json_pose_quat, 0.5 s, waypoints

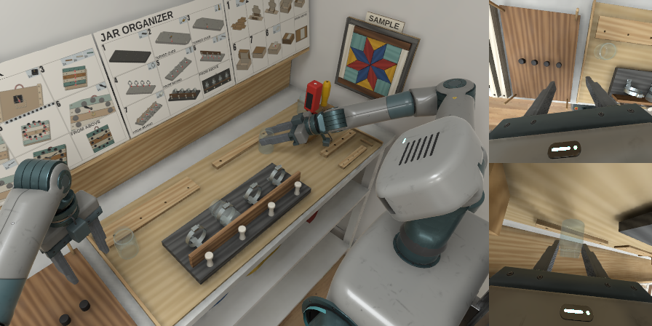R 680 -353 74, 79 36 -50, -42 91 0, 57. L 564 355 185, 0 0 -100, 26 -97 0, 77. Base. Camera 13 413 887, 52 -51 -68, -70 -71 0
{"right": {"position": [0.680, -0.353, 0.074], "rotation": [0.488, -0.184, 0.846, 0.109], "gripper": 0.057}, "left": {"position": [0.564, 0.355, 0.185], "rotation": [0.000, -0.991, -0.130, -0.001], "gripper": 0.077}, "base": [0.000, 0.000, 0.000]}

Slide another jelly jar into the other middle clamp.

{"right": {"position": [0.666, -0.298, 0.107], "rotation": [0.323, -0.152, 0.932, 0.058], "gripper": 0.047}}
